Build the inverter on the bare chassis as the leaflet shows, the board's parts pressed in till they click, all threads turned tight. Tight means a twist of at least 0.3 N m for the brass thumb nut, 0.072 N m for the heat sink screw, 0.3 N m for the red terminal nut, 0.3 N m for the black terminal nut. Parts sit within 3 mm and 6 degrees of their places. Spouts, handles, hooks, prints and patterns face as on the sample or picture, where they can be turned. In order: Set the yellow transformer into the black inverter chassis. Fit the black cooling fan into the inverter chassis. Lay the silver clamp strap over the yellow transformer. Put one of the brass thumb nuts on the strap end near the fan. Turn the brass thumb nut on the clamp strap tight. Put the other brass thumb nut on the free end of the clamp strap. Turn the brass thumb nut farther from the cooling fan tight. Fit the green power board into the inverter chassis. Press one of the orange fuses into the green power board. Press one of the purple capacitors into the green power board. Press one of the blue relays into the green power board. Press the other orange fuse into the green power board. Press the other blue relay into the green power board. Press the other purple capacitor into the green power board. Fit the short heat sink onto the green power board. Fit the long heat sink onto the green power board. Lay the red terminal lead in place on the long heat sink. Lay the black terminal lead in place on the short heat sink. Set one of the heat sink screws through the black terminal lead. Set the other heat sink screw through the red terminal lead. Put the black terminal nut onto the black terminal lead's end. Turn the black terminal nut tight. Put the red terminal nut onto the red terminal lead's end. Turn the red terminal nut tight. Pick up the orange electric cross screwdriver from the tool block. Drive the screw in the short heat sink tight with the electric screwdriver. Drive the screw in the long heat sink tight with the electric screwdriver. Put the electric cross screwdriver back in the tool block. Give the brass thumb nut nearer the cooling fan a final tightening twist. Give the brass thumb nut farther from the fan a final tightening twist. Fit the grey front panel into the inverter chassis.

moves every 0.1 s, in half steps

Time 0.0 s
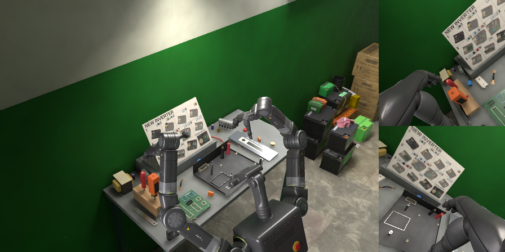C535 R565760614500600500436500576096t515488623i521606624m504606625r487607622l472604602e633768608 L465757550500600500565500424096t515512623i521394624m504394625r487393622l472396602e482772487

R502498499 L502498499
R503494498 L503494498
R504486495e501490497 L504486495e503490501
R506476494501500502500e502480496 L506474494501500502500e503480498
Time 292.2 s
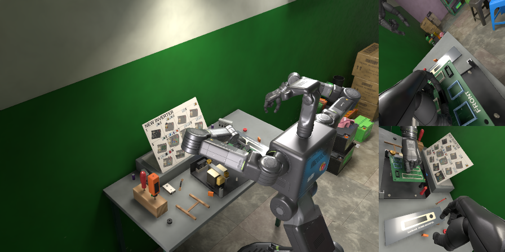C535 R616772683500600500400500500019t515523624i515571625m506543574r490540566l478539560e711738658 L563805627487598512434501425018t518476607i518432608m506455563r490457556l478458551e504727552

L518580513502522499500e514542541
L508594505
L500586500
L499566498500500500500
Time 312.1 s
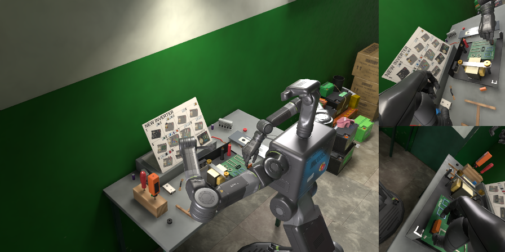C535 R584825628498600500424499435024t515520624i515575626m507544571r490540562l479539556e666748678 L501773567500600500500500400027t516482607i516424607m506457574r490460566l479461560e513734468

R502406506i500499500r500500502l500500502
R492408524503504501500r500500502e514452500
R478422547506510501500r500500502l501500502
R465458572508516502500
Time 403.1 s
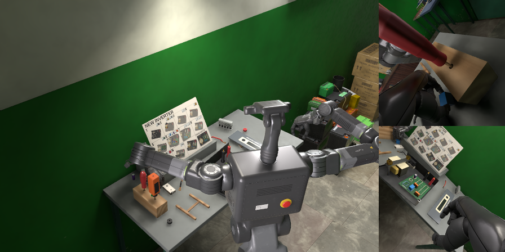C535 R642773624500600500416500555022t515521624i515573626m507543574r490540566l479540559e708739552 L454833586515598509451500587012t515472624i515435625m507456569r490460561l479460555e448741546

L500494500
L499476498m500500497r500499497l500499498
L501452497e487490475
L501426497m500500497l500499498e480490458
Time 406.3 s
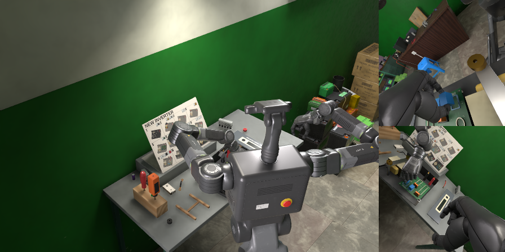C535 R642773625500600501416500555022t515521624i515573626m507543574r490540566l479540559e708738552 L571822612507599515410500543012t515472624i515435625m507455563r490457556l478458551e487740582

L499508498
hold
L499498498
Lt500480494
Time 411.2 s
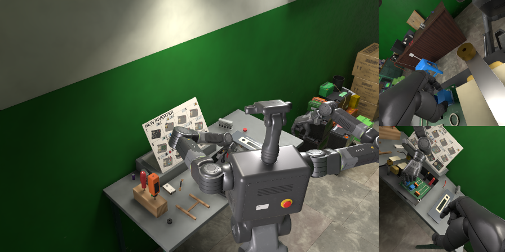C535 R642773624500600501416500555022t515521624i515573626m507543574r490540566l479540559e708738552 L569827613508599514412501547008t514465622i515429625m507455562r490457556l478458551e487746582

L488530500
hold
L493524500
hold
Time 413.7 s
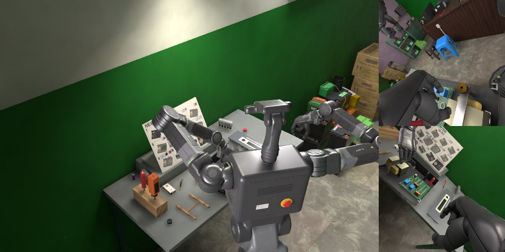C535 R642773624500600500416500555022t515521624i515573626m507543574r490540566l479540559e708738552 L553804599500600507401501489022t515479624i515427625m506457574r490461564l479461558e473709567

L418488476494464499500r500499501
L413492480494464499500r500499502
L413492480494466499500e447488432
L419492481496468500500e430518424
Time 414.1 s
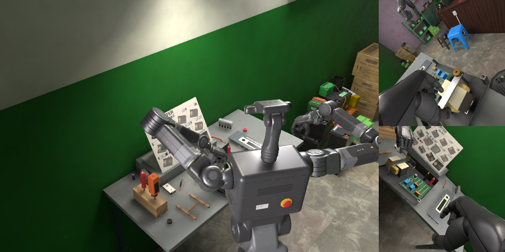C535 R642773624500600500416500555022t515521624i515573626m507543574r490540566l479540559e708738552 L534801593501600503408502460022t515479624i515427625m506457574r490460566l479461559e463703553

L418494479496468500500e419542411
L412492481496466498500e421552396
L406488479496464498500e425566379
L406488479496464498500e434582371
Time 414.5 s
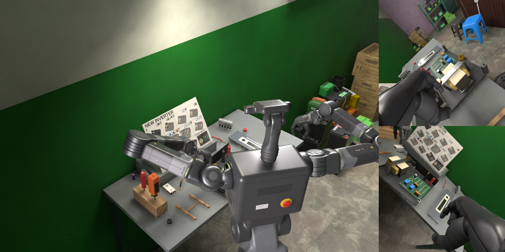C535 R642773624500600500416500555022t515521624i515573626m507543574r490540566l479540559e708738552 L515799589502600500422502438022t515479624i515427625m506457574r490459566l479461559e445715531

L407486481496464498500e452590374
L405486482495464496500e473590380
L403486482495464496500e486588385
L404484483495464496500
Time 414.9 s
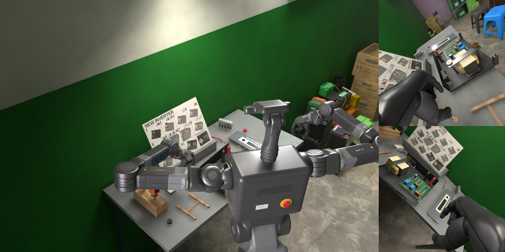C535 R642773624500600500416500555022t515521624i515573626m507543574r490540566l479540559e708738552 L494797585506600498442502419022t515479624i515427625m506457574r490459566l479461559e438734504

L406484487496464498500
L407488493496464498500
L411496498498464497500e508522452
L413502506500464496500
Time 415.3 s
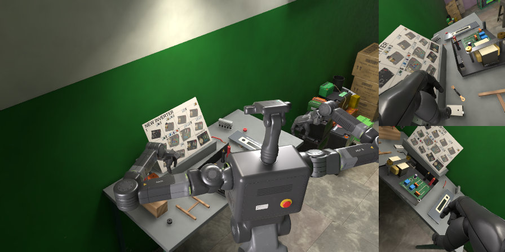C535 R642773624500600501416500555022t515521624i515573626m507543574r490540566l479540559e708738552 L475795583509600498466502406022t515479624i515427625m506457574r490459566l479461559e440743489

L418508512500464496500
L422512519500464496500
L428518525500464496500
L430522531500464496500
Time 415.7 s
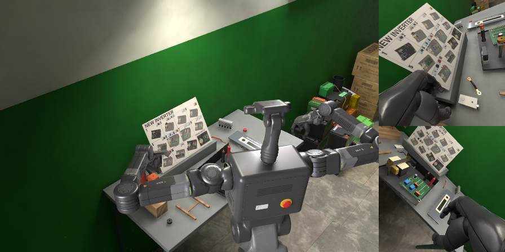C535 R642773624500600501416500555022t515521624i515573626m507543574r490540566l479540559e708738552 L458798588513599501493502400022t515479624i515427625m506457574r490459566l479461559e441743486

L434526535500464496500
L436528537501464494500
L437530538501464494500
L437532538501464497500
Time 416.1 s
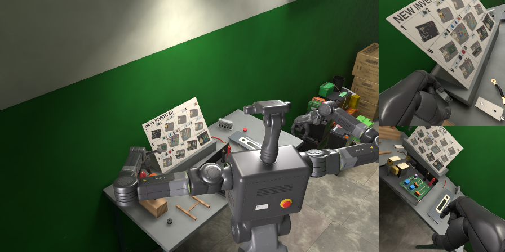C535 R642773624500600501416500555022t515521624i515573626m507543574r490540566l479540559e708738552 L444804596517598505520502402022t515479624i515427625m506457574r490459566l479461559e439741492

L439532539501464497500
L439530539502464496500
L437530538502464496500
L437532538501464494500
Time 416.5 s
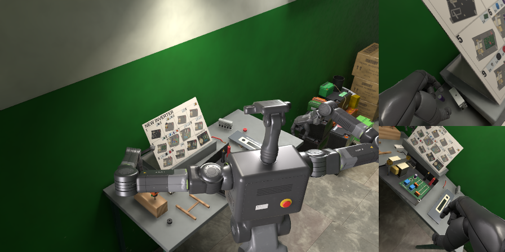C535 R642773624500600501416500555022t515521624i515573626m507543574r490540566l479540559e708738552 L431811604518598511545501411022t515479624i515427625m506457574r490459566l479461559e438739502

L438532540501464494500
L441530538502466496500
L455530526502474499500
L475532513500484500500
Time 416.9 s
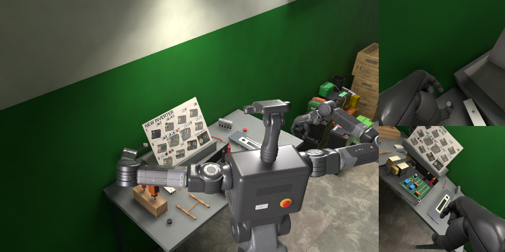C535 R642773624500600501416500555022t515521624i515573626m507543574r490540566l479540559e708738552 L421818611519597515562500421022t515479624i515427625m506457574r490459566l479461559e438738513

L490522506
L497508502500498500500
hold
hold
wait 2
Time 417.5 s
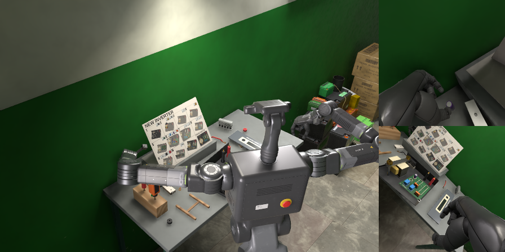C535 R642773624500600501416500555022t515521624i515573626m507543574r490540566l479540559e708738552 L419821612518597516564500423022t515479624i515427625m506457574r490459566l479461559e438739516

hold
L503498501
L504498502
hold
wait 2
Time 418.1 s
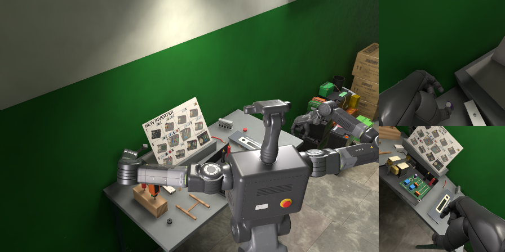C535 R642773624500600500416500555022t515521624i515573626m507543574r490540566l479540559e708738552 L420821612518597516564500423022t515479624i515427625m506457574r490459566l479461559e439739516

L501524497
L501550497t501492499i501508499m500500499r500500499
L501554497t500498500i500502500m500500501r500501500e503524519
L500542500t501492499i501508499m500499500r500500499e503524515
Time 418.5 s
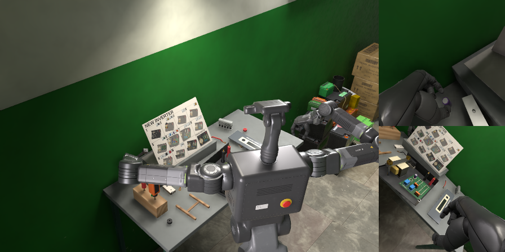C535 R642773624500600501416500555022t515521624i515573626m507543574r490540566l479540559e708738552 L420829611518597516564500423015t515474624i516431625m506457573r490460566l479461559e439742519

L499524498t500502500i500498500m500500501r499500500e502516506
hold
Li499497501
hold
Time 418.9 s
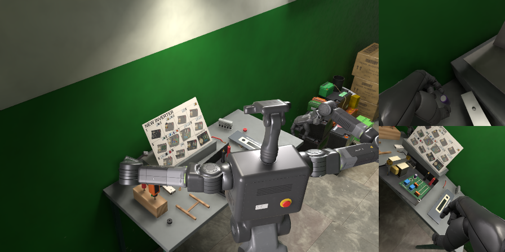C535 R642773624500600500416500555022t515521624i515573626m507543574r490540566l479540559e708738552 L419832611518597516564500423018t515476624i515430625m506457574r489460566l478461559e439744520

Lt500498500i499501500r501500500
Lt500496501i500506500
hold
Lt500496500i500506500
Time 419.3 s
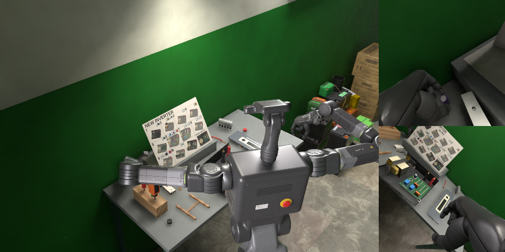C535 R642773624500600500416500555022t515521624i515573626m507543574r490540566l479540559e708738552 L419832611518597516564500423012t515473625i515434626m506457574r490460566l479461559e439744520

Lt500495500i500506500
Lt500495500i501506500
Lt500496500i501506500
Lt500499499i500503499
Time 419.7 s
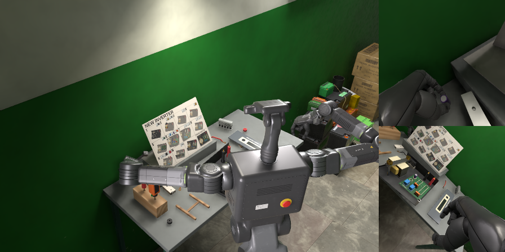C535 R642773624500600501416500555022t515521624i515573626m507543574r490540566l479540559e708738552 L419832611518597516564500423006t515469625i516439626m506457574r490460566l479461559e439744520

Lt501491497i501509497m500500499r500500499l500500499
Lt501483495i502516494m500500497r500500497l501500497
Lt502479493i503519492
Lm500500497r500500497l501499497
Lt502480493i503520492m500500497r500500497l501500497
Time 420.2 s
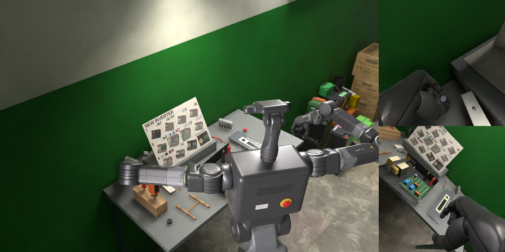C535 R642773624500600500416500555022t515521624i515573626m507543574r490540566l479540559e708738552 L419832611518597516564500423004t515468624i516441625m506457571r491460563l479461556e439744520

Lm500500497l500500498
Lm500500497r499500497l500500498
L501494502
L503472501m500500497r500499497l500499498
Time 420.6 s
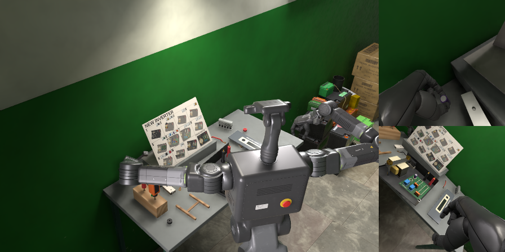C535 R642773624500600500416500555022t515521624i515573626m507543574r490540566l479540559e708738552 L420832611518597516564500423004t515468624i516441625m506456568r490460559l479461554e439744520

L508448495
L533432481m500500497r500499498l500499498
L557426466
L571422459m500499497r499499499l500499499
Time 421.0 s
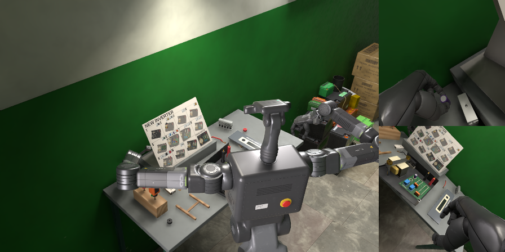C535 R642773624500600500416500555022t515521624i515573626m507543574r490540566l479540559e708738552 L426819608518597516564501424004t515468624i516441625m506456565r490459557l478459551e438741509

L576424459500502500500
L582428462499504498500
L586434464499506498500r500498499
L592444469499510498500
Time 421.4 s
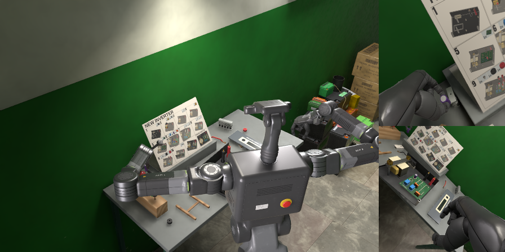C535 R642773624500600501416500555022t515521624i515573626m507543574r490540566l479540559e708738552 L443803599518597516563501422005t515468624i516441625m506455563r490458556l478459551e439740496

L598452475499516498500
L603462484499520498500
L608472490499524498500
L611480495498528501500
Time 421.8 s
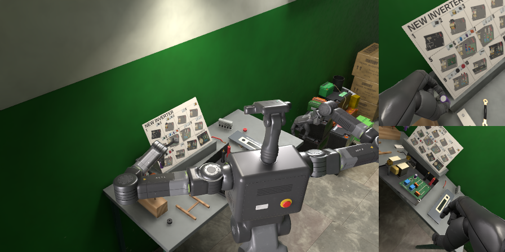C535 R642773624500600501416500555022t515521624i515573626m507543574r490540566l479540559e708738552 L465795595521597513552501414005t515468624i516441625m506455563r490457556l478459551e439740494

L612486500498528501500
L611492507499526498500
Re498500501 L610494512499522498500e495482574
L609496518499518498500
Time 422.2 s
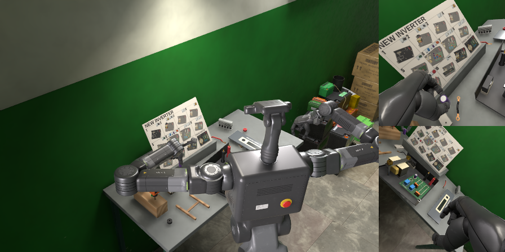C535 R642773624500600501416500555022t515521624i515573626m507543574r490540566l479540559e708738552 L486793595522597509536500407005t515468624i516441625m506455563r490457556l478459551e438738506

L607498526500514500500
L609502532500510500500
L606504536501508497500e532484627
L604506540
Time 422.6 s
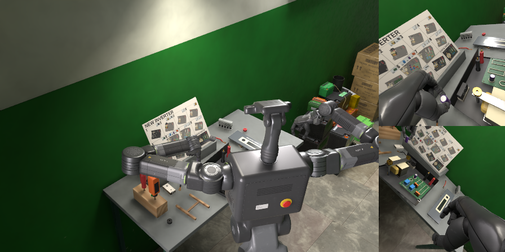C535 R642773624500600501416500555022t515521624i515573626m507543574r490540566l479540559e708738552 L513793602523597507526500404005t515468624i516441625m506455563r490457556l478459551e442734532

L602508544500502500500
L599516543500506500500
L597524540500512500500e566508603
L595536537500522500500e564512585
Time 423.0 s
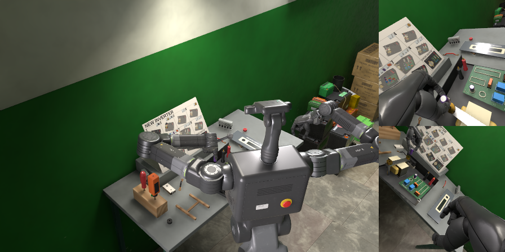C535 R642773624500600500416500555022t515521624i515573626m507543574r490540566l479540559e708738552 L535797611523597505522500402005t515468624i516441625m506455563r490457556l478459551e455734557

L591546534502530499500e561524570
L581554526502534499500e553534554
L572556523502536499500e546534542
L561562520502534499500e540538533
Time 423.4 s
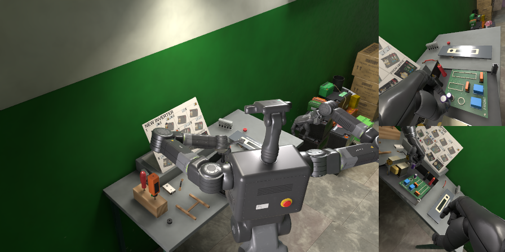C535 R642773624500600500416500555022t515521624i515573626m507543574r490540566l479540559e708738552 L553808617524597499498500400005t515468624i516441625m506455563r490457556l478459551e468740570

L549566516502530499500e539540527
L527560509502518499500e524536515
L507546503
L496526498500500500500
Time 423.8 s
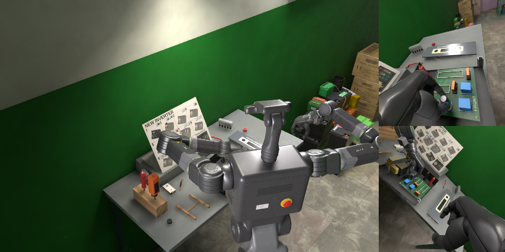C535 R642773625500600500416500555022t515521624i515573626m507543574r490540566l479540559e708738552 L561821620524597496484500401005t515468624i516441625m506455563r490457556l478459551e474748574

hold
hold
hold
hold
hold
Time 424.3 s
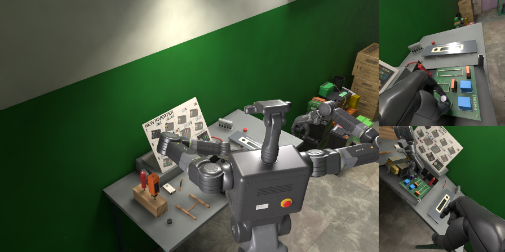C535 R642773624500600500416500555022t515521624i515573626m507543574r490540566l479540559e708738552 L561822620524597496484500401005t515468624i516441625m506455563r490457556l478459551e474748574

L496498498
hold
hold
hold
L497500499502500499500
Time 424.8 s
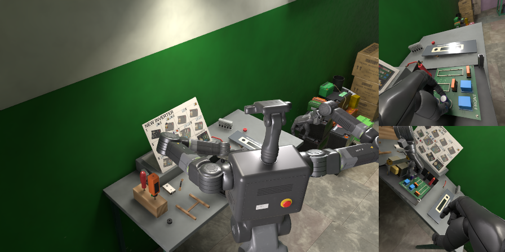C535 R642773624500600500416500555022t515521624i515573626m507543574r490540566l479540559e708738552 L560822619524597496484500401005t515468624i516441625m506455563r490457556l478459551e473748574

L497502499504502500500t503480493i503519493
L496504498504502500500
L496508498
L497510499502500499500
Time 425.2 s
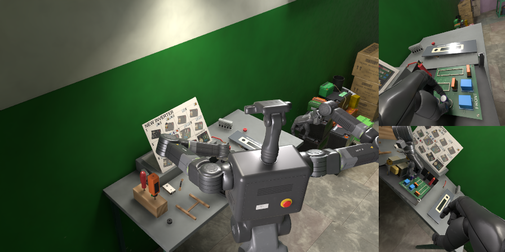C535 R642773624500600500416500555022t515521624i515573626m507543574r490540566l479540559e708738552 L560824620524597498483503401004t515467624i516441626m506455563r490457556l478459551e473750573

L499510498
L499510498
L499510498
L499498498
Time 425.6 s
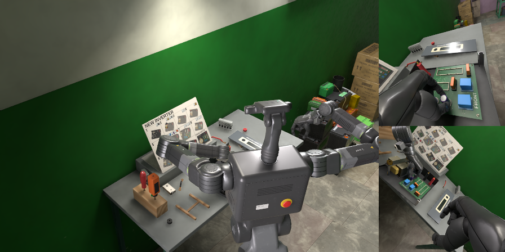C535 R642773624500600500416500555022t515521624i515573626m507543574r490540566l479540559e708738552 L560825620524597499483503402004t516467624i515441626m506455563r490457556l478459551e473752573

hold
hold
hold
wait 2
L496502498502500499500
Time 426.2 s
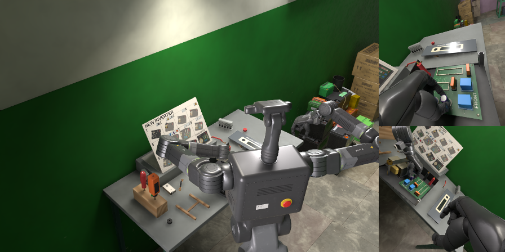C535 R642773624500600500416500555022t515521624i515573626m507543574r490540566l479540559e708738552 L560825620524597499483503402004t516467624i515441626m506455563r490457556l478459551e473752573

L497504495502498499500t503469487i506530485m500500501r500501501
L497504495502498499500t506458477i510541474
Lt506457476i510542473
Lt506457475i510543472m500500499r500499499
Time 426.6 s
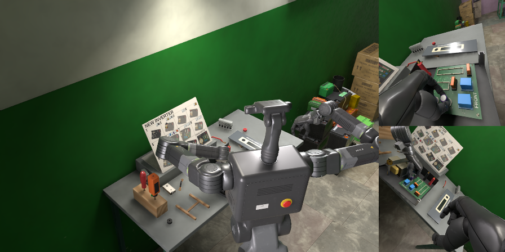C535 R642773624500600500416500555022t515521624i515573626m507543574r490540566l479540559e708738552 L560825619525597500484504401003t516466624i516440626m506455564r490458557l478459551e472753572

Lt506458476
hold
L499506498
L499510498
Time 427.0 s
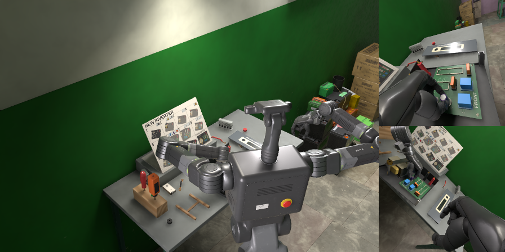C535 R642773624500600500416500555022t515521624i515573626m507543574r490540566l479540559e708738552 L560826619525597500484504401002t516465623i515439626m506455563r490457556l478459551e472753572

hold
hold
hold
Lt502478491i505526489
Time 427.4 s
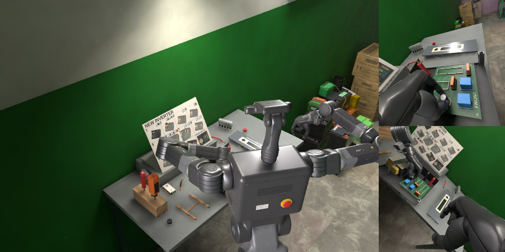C535 R642773624500600501416500555022t515521624i515573626m507543574r490540566l479540559e708738552 L560826619525597501484505401002t516465623i515439626m506455563r490457556l478459551e472754572

L497506499t500499500i500500501
Lt500501500i500499500
L496504498t500501500i500498500
Lt500501499i500499499
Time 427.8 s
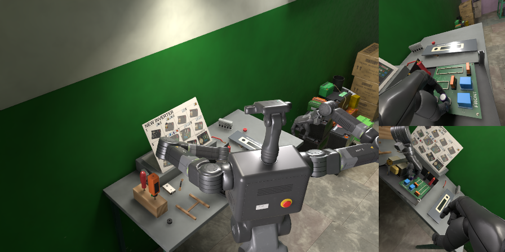C535 R642773624500600500416500555022t515521624i515573626m507543574r490540566l479540559e708738552 L560826619525597500484504401006t516468624i515437626m506455563r490457556l478459551e472754572

L499500498t500502499i500498499
Lt500507500i500494499m500501504r500502503l500500502
Lt499506501r500501503l500501503
Li499498500m500501508r500502506l501502506
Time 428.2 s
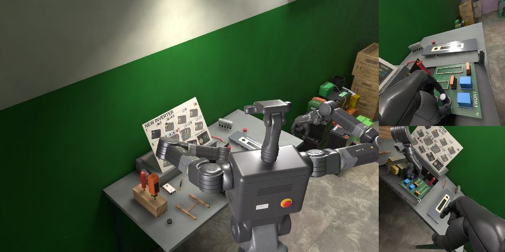C535 R642773624500600500416500555022t515521624i515573626m507543574r490540566l479540559e708738552 L560827619525597500484504401014t516473624i515432625m506456566r490458558l478459553e472754572

R502498499 L499494498m500501507
R516498499 L499474498i500501500m500500503l500500503
R533496500 L496452500500498500500m500500502r500500502l500500502
R547496503500502500500 L482432505499490503500m500500502r500500502l500500502e488448500
